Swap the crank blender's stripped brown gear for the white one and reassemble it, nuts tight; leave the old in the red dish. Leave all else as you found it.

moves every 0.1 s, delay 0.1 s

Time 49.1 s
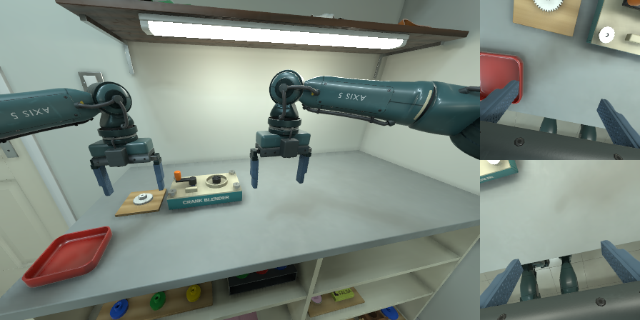C523 R522553338499600500598501519110e587509301 L432558337499600499598501518110e393514274 E489523

hold
R500498500 L500497500
R500491500e500491500 L500491500e500491500
R500483500e500482500 L500483500e500482500
R500476500e500477500 L500477500e500477500
R500473500e499476500 L500473500e501476500
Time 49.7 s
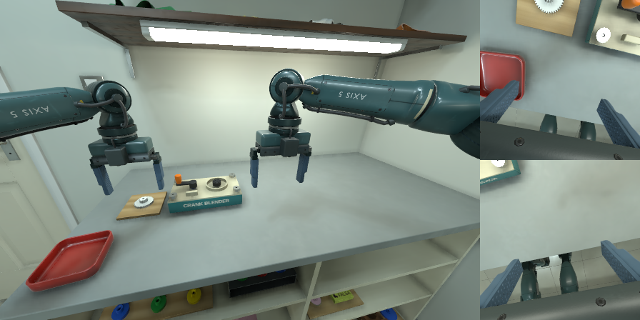C523 R522552338499600500598501519110e586510301 L432557337499600499598501518110e393515274 E489523

R500474500e499477500 L500474500e501477500
R500477500e500478500 L500477500e500478500
R500479500e500479500 L500479500e500479500
R500480500e500479500 L500479500e500479500
R500482500e501480500 L500482500e499480500
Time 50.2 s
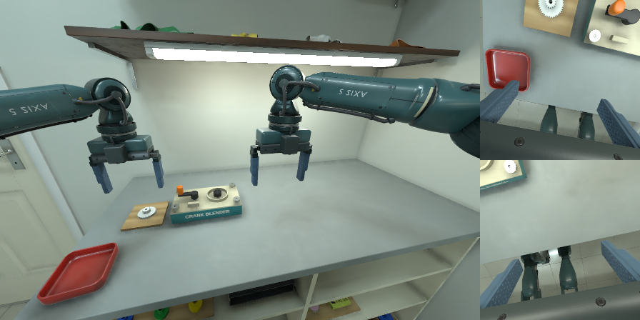C523 R522551338499600500598501519110e586509301 L432556337499600499598501518110e393515274 E489523

R500488500e501483501 L500488500e498483500
L500496500
hold
hold
hold
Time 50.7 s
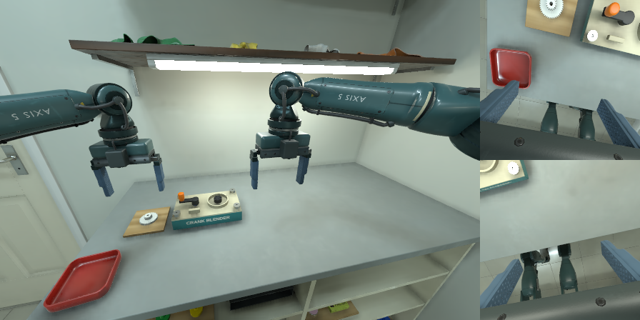C523 R522553338500600500598501519110e587509301 L432558337499600499598501518110e393514274 E489523

hold
B501500498
B503498489
B506495475
B509492460
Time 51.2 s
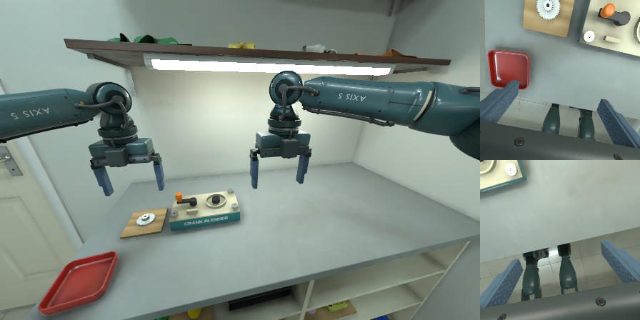C523 R522553338500600500598500519110e586509302 L432558337500600499598500518110e393514273 E489523

B512490447
B514489437
B516487430
B517486426
B517486426
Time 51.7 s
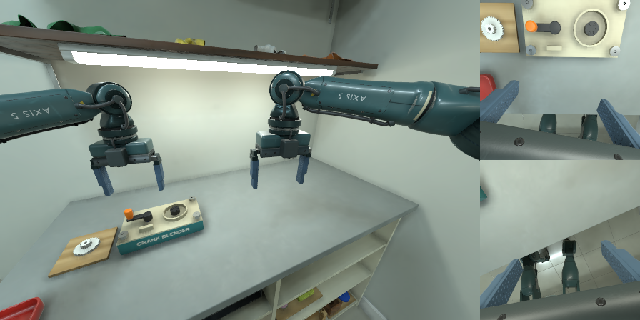C523 R522553338499600500598501519110e584509302 L432558337499600499598501518110e391514270 E489523

B516487429
B514488435
B512490445
B510492458
B507495472
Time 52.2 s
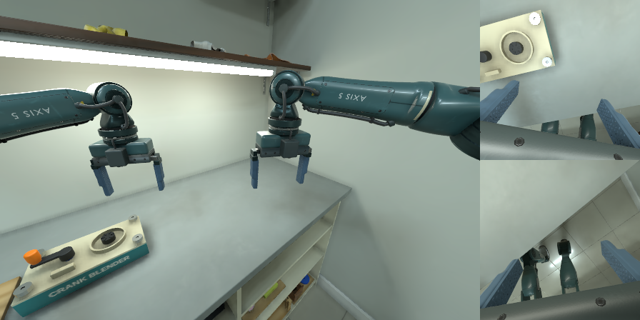C523 R522553338499600500598501519110e586509301 L432558337499600499598501518110e393514274 E489523

B503498486
hold
hold
hold
hold
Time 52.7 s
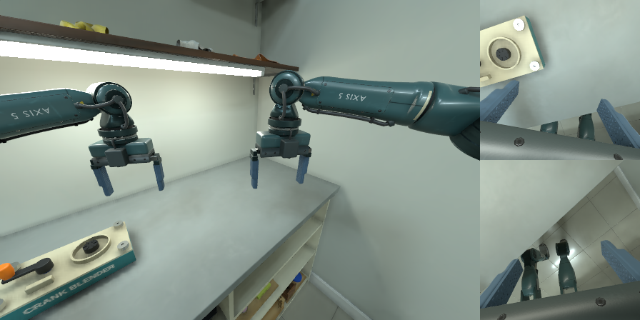C523 R522553338499600500598501519110e587509301 L432558337499600499598501518110e393514275 E489523

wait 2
E505501
E525505
E556512
E591520
E618526
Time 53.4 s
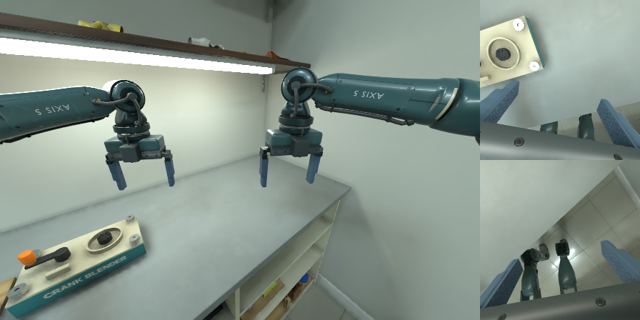C524 R531552336499600500599501510110e593508293 L442557342499600499600501510110e397514283 E494524

E632529
E628528
E610524
E577517
hold
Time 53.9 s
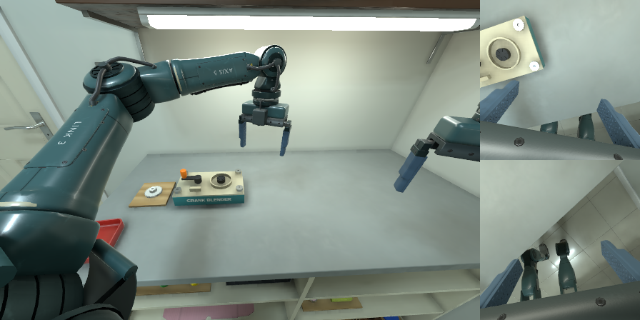C532 R589549295499600500586501449110e614505225 L521554353499600500586501449110e450511332 E530532

hold
hold
hold
hold
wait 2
R488504510504494497460
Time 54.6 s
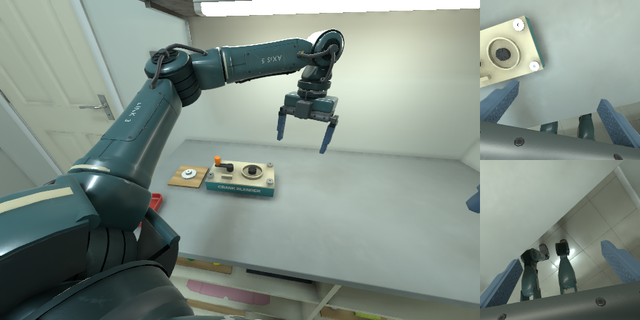C534 R598548281499600500578501437110e612504208 L539553349499600500577501437110e466510338 E539534

R474508520508488494460
R461511530512483493460
R454513536514480493460e492496522 L497501501500497500460
R450514538516477493460e490496525 L486504507500484500460
R449513539518477494460e490499525 L472507514500469500460
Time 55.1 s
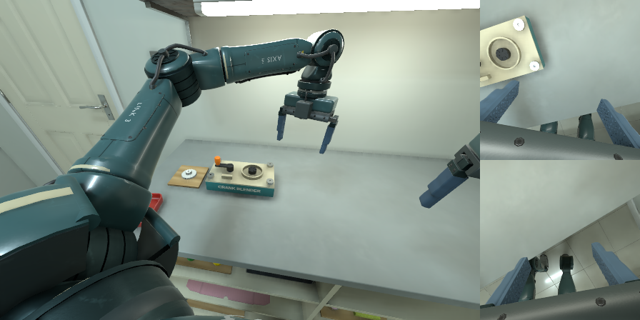C534 R584553293507598516590501456081e610504215 L539553349499600500578501438108e466510338 E539534

R448513539518477496460e491503526 L459510519500455499460
R447513539518477497460e490505528 L452512522500447499460
R446512539519477499460e490508529 L448513524499443500462
R445512539519478501460 L448513524499442500500
R445512538518477502464 L449513524500442500500
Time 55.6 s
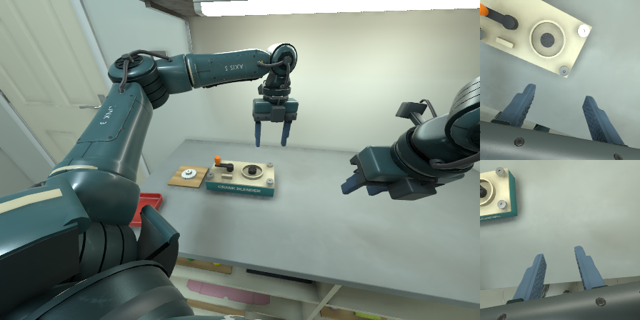C534 R557560313502587549600500497036e604505229 L518559359500600500599500513063e446512339 E539534

R445511537518477503500 L450513524500443500500
R444511537518477505500 L449513524499443500500e463511491
R444511537518478507500 L451513522499446500500
R444511537517478508500 L463516517500458501500
R445511536516478509500e481533530 L477518511500474501500
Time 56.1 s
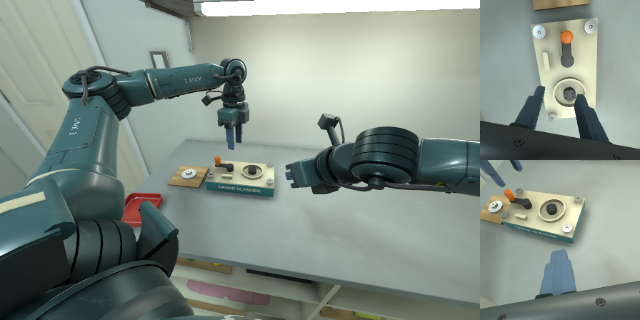C534 R530565331476570568594500534000e598517246 L494565370501600500547500588043e425519336 E539534

R449514536513481508500 L490512505500488501500
R455518536510486507500
R465518532506492504500
R477516525
R488509515501500501500
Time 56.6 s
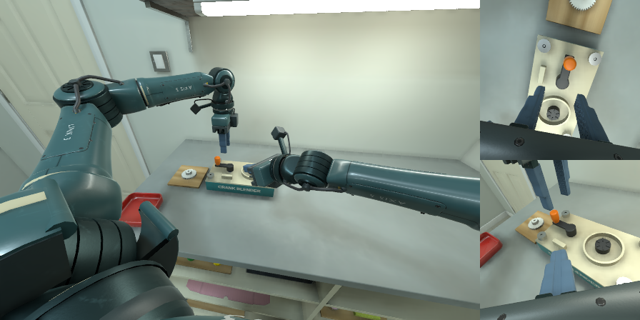C534 R502574351445548568578500563000e584531262 L485571374500600500515500599043e422522335 E539534

R497503506
hold
R501500501
hold
R501503501 L500502500
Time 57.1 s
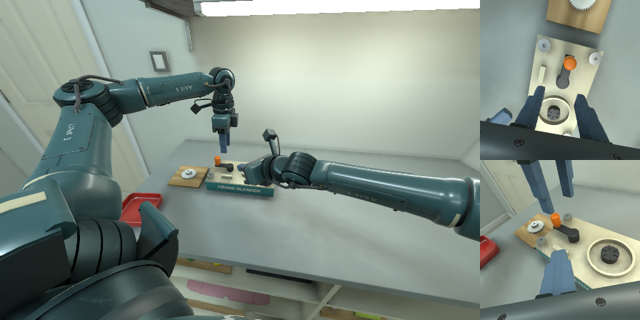C534 R499576355444547568577500563000e580533264 L485570374500600500516500599043e422522335 E539534

R501512507 L503511501
R502523514 L505522503500501499500
R503532518500501500500 L506532504
R503535518 L506537504500501500500
R501529511 L504536503
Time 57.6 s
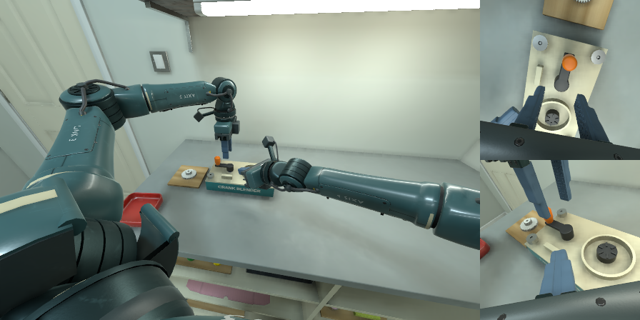C534 R500585360444547569578500563000e577538266 L487579375500600500517500599043e423524336 E539534

R501522505 L502532501e502505502
R501516501 L500525500
R501512500 L500516500501501500460
R500512500 L500509500500500500460
R500516499 L500504500500500500462
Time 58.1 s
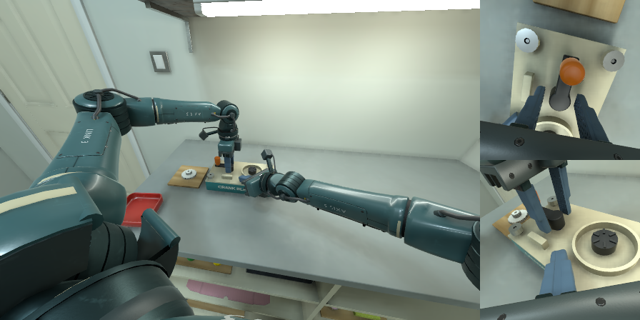C534 R500595363444545570578500563000e573545268 L488594376500600500518500598038e424527338 E539534

hold
R501517498
R501517498
hold
hold
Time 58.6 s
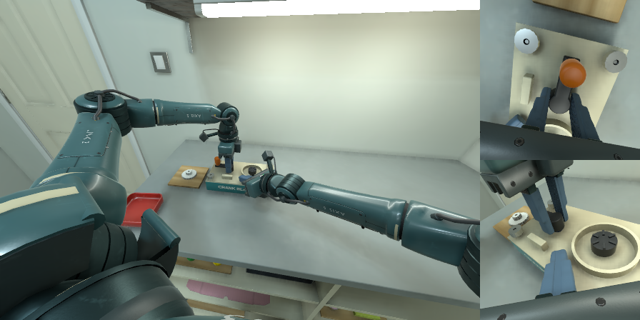C534 R500595364444543571578500563000e573546269 L488594376500600501518499598027e424528338 E539534

hold
L500495501
L500489501
L500484501
L501479501
L500486501
L500489502
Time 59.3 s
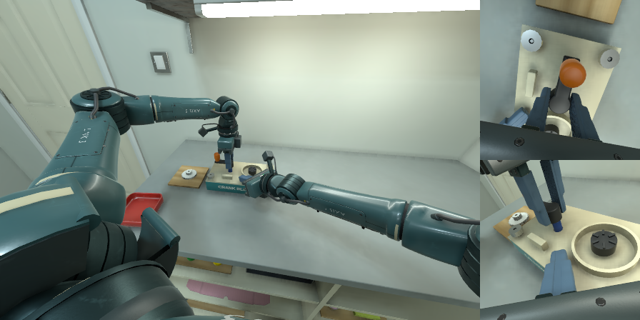C534 R500595364443543571578500563000e573546269 L488589376500600501518499598027e424527338 E539534

L500493502
hold
hold
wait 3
L500502503
L500503503
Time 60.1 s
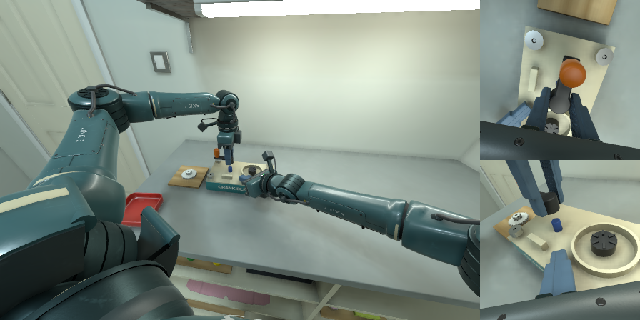C534 R500595364443543571578500563000e573546269 L488585376500600501518499598027e424526337 E539534

hold
hold
L502502517499493496500
L505503534499485491500
L508504548499478487500
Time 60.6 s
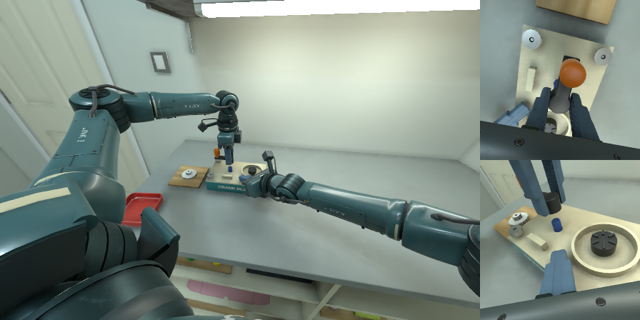C534 R500595364443543571578500563000e573546269 L488586379502600500514499599027e425526338 E539534

L509505556501474485500
L509509557502475485500e518506507
L508516551503478486500
L505530535503485491500
L502543519502491496500
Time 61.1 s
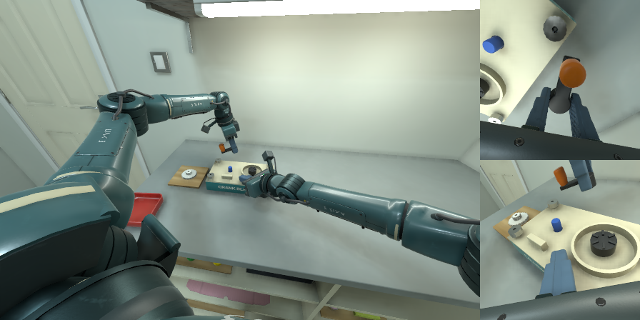C534 R500595364444543571578500563000e573546269 L493589405525596507473500596027e434530342 E539534

L501542508
L501533504500499499500
L500521502
L500514501
hold
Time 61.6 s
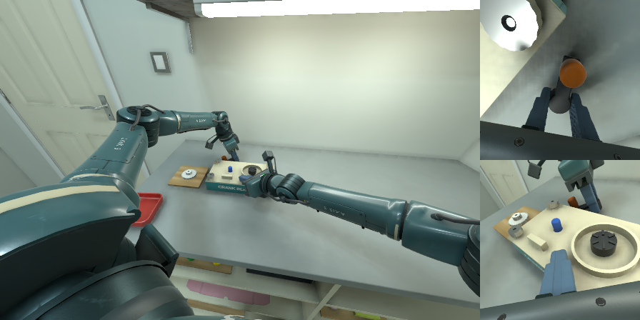C534 R500595364443543571578500563000e573546268 L494607409529595511465500594027e437537344 E539534

hold
L500503501
hold
L500503501500500500513
hold
L500502502
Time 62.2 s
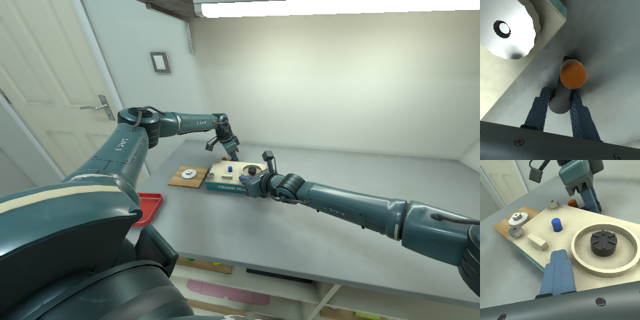C534 R500595364443543571578500563000e573546269 L494608409529595511465500594033e437538344 E539534

L500501502
L500498502
L500487501
L500472501
L501459500
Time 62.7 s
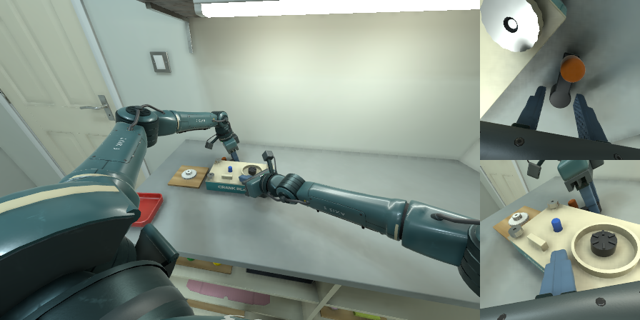C534 R500595364443543571578500563000e573546268 L493606409529595511465500594040e436537343 E539534

L502454496499498501503e497478496
L507461486498493504500
L513474474496488507500
L519489461494483509500
L522498453493480510500
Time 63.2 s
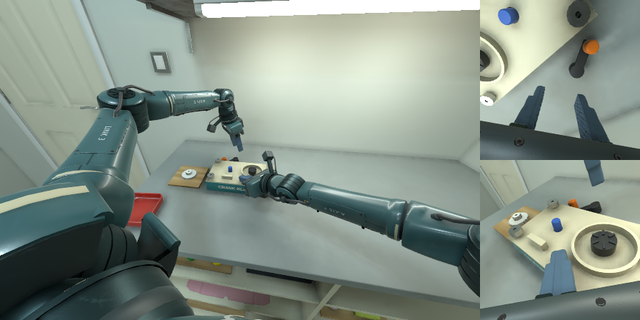C534 R500595364443543571578500563000e573546269 L497585401521597511454500589043e434527341 E539534

L523502449492478510500
L523503450491479510500e518484500
L519503459491482508500
L515502470493486505500
L508502484496492502500
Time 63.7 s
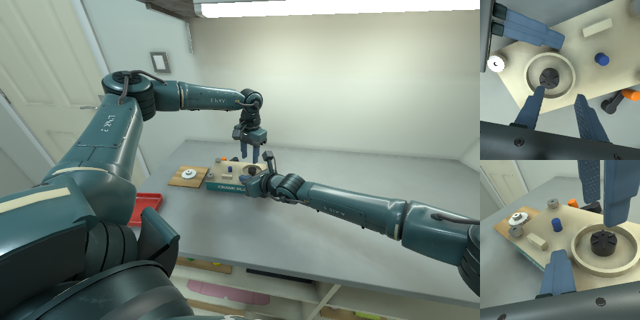C534 R500595364443543571578500563000e573546269 L507584378502600503428499569043e440519341 E539534

hold
L500501501499500500500
hold
L501504502
L501515502
L501525502
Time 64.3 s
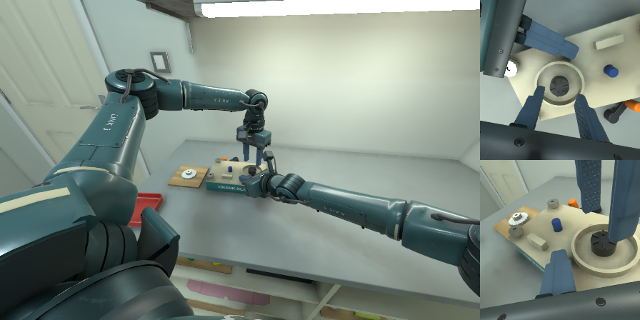C534 R500595364443543571578500563000e573546269 L509585373500600500423500564043e442518341 E539534

L500527502e501516505
L500522502e500515504
L500513502
hold
hold
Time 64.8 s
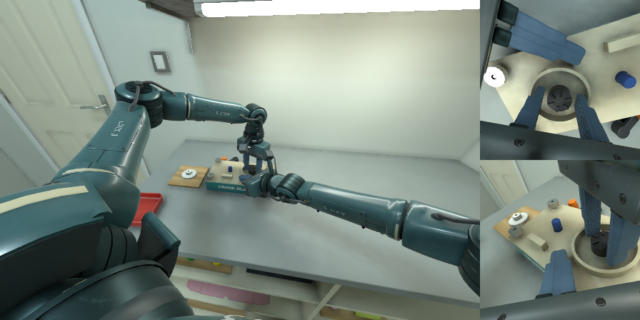C534 R500594364443543571578500563000e573546268 L510595373500600500423500564043e443524343 E539534

L500501502500500500460
L500502502500500500460
L500502501499500500461
hold
hold
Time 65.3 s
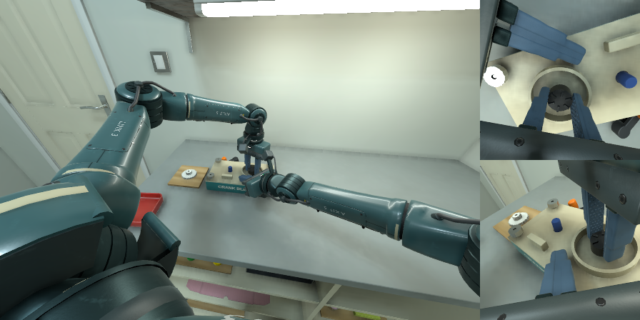C534 R500594364443543571578500563000e573546269 L510595373500600500423500564031e443524343 E539534

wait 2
L500496502
L500490502
L500485502500500500500
L500482501
L500487501
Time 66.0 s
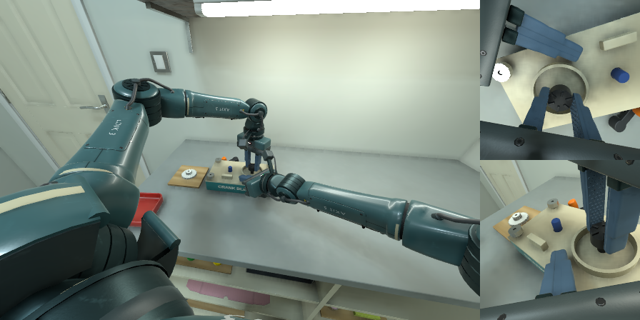C534 R500594364444543571578500563000e573546269 L510590373500600500423500564031e442523343 E539534

L500489502
L500494502
hold
hold
R501506497 L501502516500513500500
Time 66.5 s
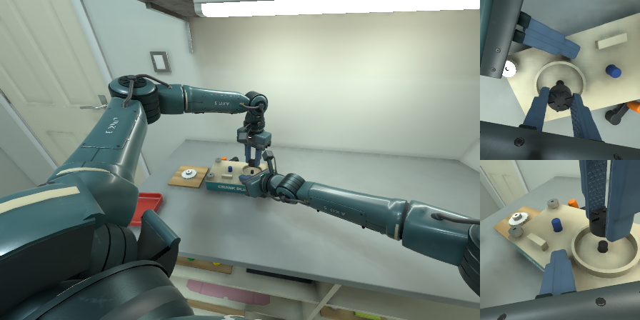C534 R500594364443543571578500563000e573546269 L510586373500600500423500564031e442521342 E539534

R501496496 L502503532500527500500
R505485492 L503504544500538500500e523514507
R510475486499501499540 L504503547501543500500e530516507
R519473479499502499540 L503507545501547500500
R525472474499504499540 L503514541501548500500
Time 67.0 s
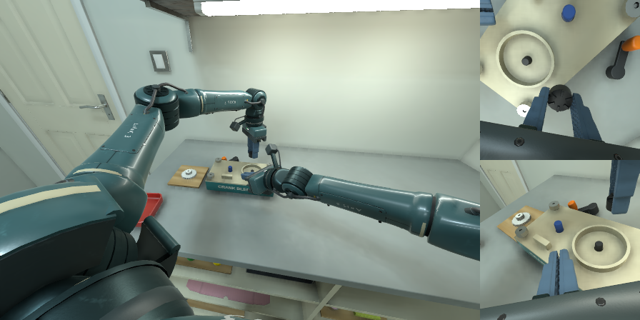C534 R503589360445547569578500562002e578541266 L511587389500600499463501593031e451526344 E539534

R536476468498510499540 L502526532502549500500
R548484463497518498540 L501539519502550500500
R558491460497525498540 L501542509501544500500
R562494458496529498540 L500536503501533500500
R564496457495530499540 L500525500501520500500
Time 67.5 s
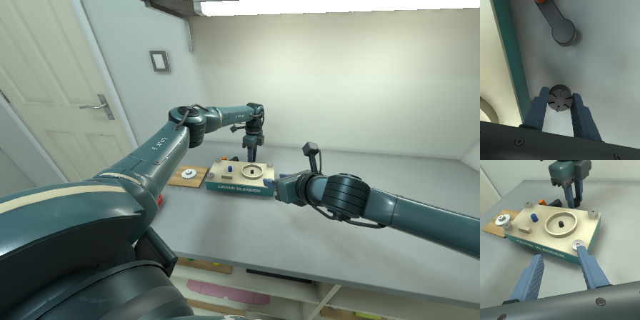C534 R527578340469552580593500536051e600543250 L512603403500600499551501586031e465537345 E539534

R564497456495530499540 L499516500500509500500
R564497455494530499540 L500508500500503500500
R563497454494529500536 L501504500
R563498454494530501500
R563498453494530501500
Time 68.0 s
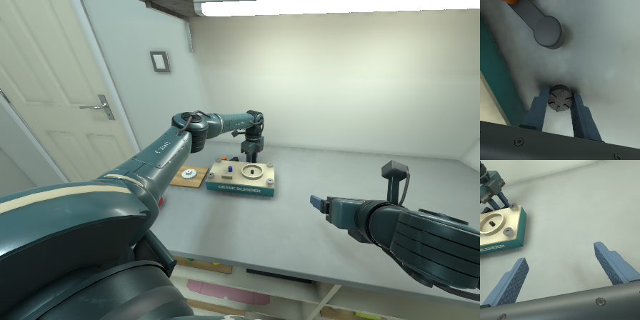C534 R556576319509559581599500489092e614543232 L512608403500600500563500578031e466541345 E539534

R563498452494530502500
R562498452494530502500 L500504500
R561498452494529503500
R557498454495528503500
R549498460496525503500
